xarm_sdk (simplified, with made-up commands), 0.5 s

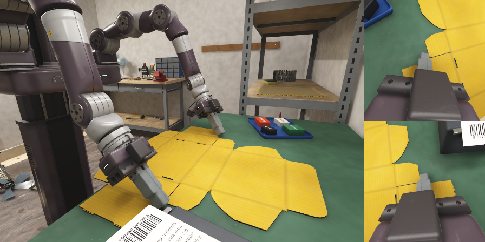R 620 -257 878, 69 -3 -72, -3 -100 1, 0. L 625 142 880, 58 -34 -74, -44 -89 7, 0. Base. Camera 796 -506 1126, -43 85 -29, 90 44 -2
right.set_servo_cartesian([620.0, -257.1, 878.4, 179.1, -43.6, -1.3])
right.set_gripper_position(0)
left.set_servo_cartesian([624.8, 142.5, 880.1, 174.3, -41.8, -22.5])
left.set_gripper_position(0)
base.move(0.0, 0.0, 0.0)

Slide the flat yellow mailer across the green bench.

right.set_servo_cartesian([582.0, -192.0, 875.5, 179.9, -42.6, 1.3])
right.set_gripper_position(3)
left.set_servo_cartesian([567.8, 204.0, 876.4, 174.4, -41.3, -19.4])
left.set_gripper_position(1)
